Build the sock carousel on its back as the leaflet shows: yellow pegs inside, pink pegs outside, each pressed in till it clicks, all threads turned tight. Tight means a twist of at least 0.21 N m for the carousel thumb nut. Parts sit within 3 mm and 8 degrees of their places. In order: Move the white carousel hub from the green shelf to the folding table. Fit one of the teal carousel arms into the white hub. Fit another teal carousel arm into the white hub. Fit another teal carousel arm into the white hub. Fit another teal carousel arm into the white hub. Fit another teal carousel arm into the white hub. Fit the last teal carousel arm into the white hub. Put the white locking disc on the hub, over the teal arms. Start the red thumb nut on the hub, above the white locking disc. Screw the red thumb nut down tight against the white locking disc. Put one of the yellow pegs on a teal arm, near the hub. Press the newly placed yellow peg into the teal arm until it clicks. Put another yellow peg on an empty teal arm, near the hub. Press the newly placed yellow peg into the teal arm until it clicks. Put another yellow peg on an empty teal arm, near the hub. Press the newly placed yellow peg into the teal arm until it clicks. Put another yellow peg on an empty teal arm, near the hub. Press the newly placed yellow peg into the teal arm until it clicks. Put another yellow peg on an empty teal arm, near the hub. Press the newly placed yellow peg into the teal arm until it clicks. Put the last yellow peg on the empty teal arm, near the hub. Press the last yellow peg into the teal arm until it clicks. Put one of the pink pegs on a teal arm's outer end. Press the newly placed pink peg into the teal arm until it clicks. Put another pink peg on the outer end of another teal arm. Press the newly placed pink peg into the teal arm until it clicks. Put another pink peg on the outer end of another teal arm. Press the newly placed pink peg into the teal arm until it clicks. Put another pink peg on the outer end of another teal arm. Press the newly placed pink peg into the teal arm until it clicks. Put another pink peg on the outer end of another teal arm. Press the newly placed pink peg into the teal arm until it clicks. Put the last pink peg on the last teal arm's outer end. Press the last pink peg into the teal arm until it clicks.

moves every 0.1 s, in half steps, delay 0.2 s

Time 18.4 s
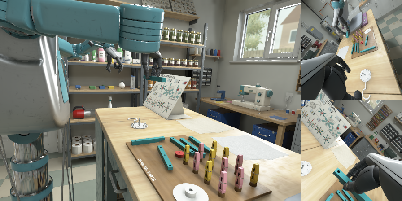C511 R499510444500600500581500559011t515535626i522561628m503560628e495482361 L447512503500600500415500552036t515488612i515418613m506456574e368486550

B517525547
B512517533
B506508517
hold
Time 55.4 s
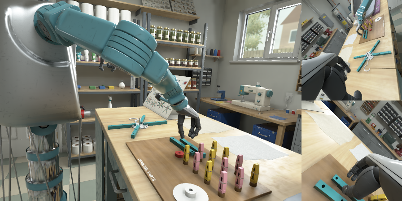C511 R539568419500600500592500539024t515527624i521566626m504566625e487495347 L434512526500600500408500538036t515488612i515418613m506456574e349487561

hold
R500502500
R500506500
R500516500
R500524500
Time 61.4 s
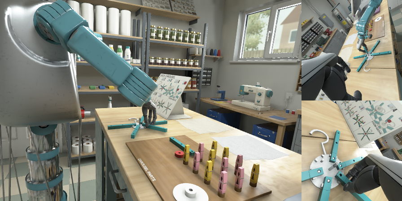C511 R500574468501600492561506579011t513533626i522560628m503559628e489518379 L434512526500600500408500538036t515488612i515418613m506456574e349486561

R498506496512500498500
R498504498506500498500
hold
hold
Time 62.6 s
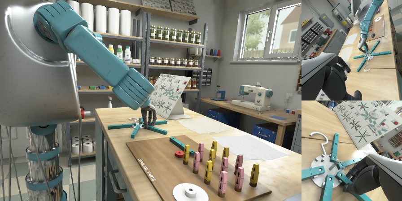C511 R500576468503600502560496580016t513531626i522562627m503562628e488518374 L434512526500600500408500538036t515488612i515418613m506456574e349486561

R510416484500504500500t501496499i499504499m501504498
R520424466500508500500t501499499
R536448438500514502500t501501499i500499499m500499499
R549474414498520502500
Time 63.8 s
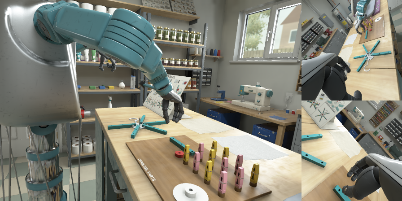C511 R526555422501600500584499554024t515527624i522566625m504566626e484486341 L434512526500600500408500538036t515488612i515418613m506456574e349486561

R536528436498514502500
R520546462498508500500
R510556484500504500500
R504554496
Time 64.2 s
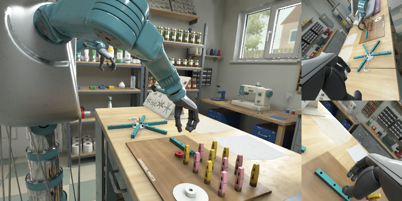C511 R534560408500600500590500544023t515527624i522565625m504566626e482482338 L434512526500600500408500538036t515488612i515418613m506456574e349486561

R500534502
hold
hold
hold
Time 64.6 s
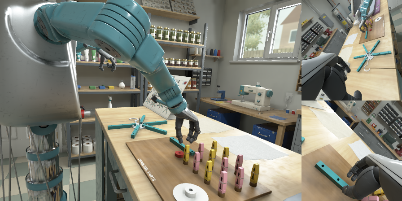C511 R535568407500600500590500543023t515527624i522565625m504566626e482486339 L434512526500600500408500538036t515488612i515418613m506456574e349486561

R500506498
R500516498
R500528500
R500532500e506514510
R500522500
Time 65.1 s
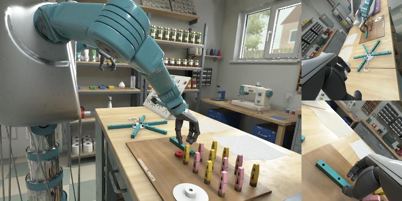C511 R535570407500600500590500544023t515527624i522565625m504566626e483488340 L434512526500600500408500538036t515488612i515418613m506456574e349486561

hold
R500502500
hold
R500500500t501508500i500494500m500494500
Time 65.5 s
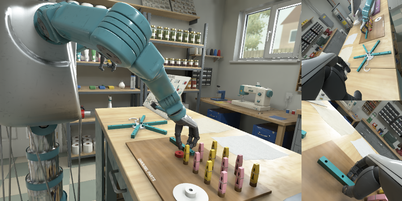C511 R535574407500600500590500544023t515527624i522565625m504566626e483489341 L434512526500600500408500538036t515488612i515418613m506456574e349486561

Rt501510500m500493501
Rt501510500i500494500m500493501
Rt501509500i500494500m500492499
Rt501513498m500491498
Rt501517496i500494499m500490497
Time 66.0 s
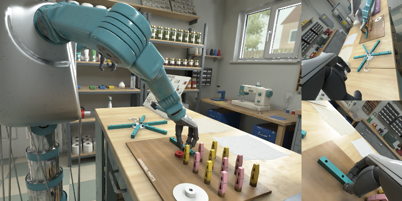C511 R535574407500600500590500544013t516533625i522561626m504561627e483489341 L434512526500600500408500538036t515488612i515418613m506456574e349486561

Rt501521494i499494499
Rt500520494
Rt499520494
Rt498518494
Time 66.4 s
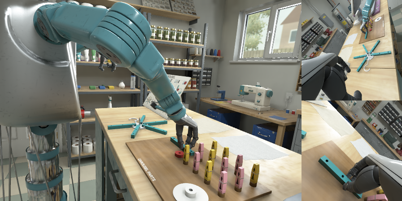C511 R535574407500600500590500544011t516535626i522561627m503560628e483488341 L434512526500600500408500538036t515488612i515418613m506456574e349486561

hold
hold
R500494500
R500480500
R500456500
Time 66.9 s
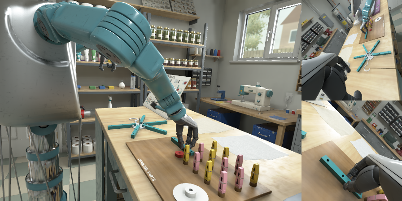C511 R535573407500600500590500544011t515535626i521562627m503560628e483488341 L434512526500600500408500538036t515488612i515418613m506456574e349487561

R500436500
R500426500
R496428506
R476444532500494500500
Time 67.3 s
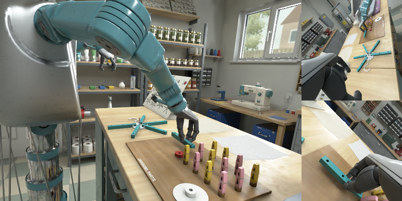C511 R535563407500600500590500543011t515535626i521562627m503560628e482481338 L434512526500600500408500538036t515488612i515418613m506456574e349486561

R454462562500488502500
R439484584500486504500
R431502595502484504500
R429510599502482504500
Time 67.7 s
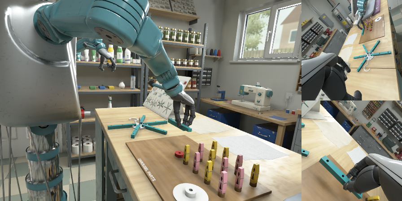C511 R530553414500600500588500547011t515535626i521562627m503560628e482480338 L434512526500600500408500538036t515488612i515418613m506456574e349486561

R429510599502482504500
R429508599502482504500
R429508599500484502500e523566576
R427510599500484502500e521562584
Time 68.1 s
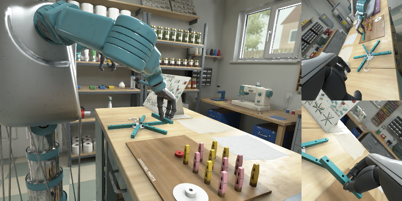C511 R514554435497600501581502558011t515535626i521562627m503560628e487494348 L434512526500600500408500538036t515488612i515418613m506456574e349486561

R427510599502482504500
R427510599502482504500
R429508599500482504500
R429508599500482504500
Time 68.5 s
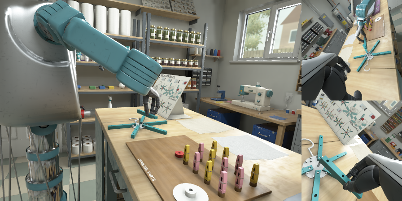C511 R496556459494600501572504569011t515535626i521562627m503560628e491511371 L434512526500600500408500538036t515488612i515418613m506456574e349487561

R429510597500484502500e491532602
R433520591500484502500e485528594
R443530578502486502500e479526576
R464538546502492502500
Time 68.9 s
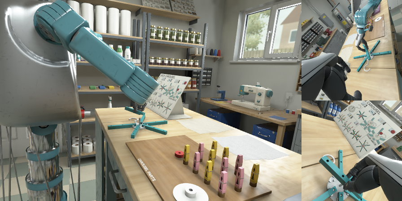C511 R481558480492600499563506578011t515535626i521562627m503560628e489519393 L434512526500600500408500538036t515488612i515418613m506456574e349486561

R488538514
R500540498
R502538498
R500524498
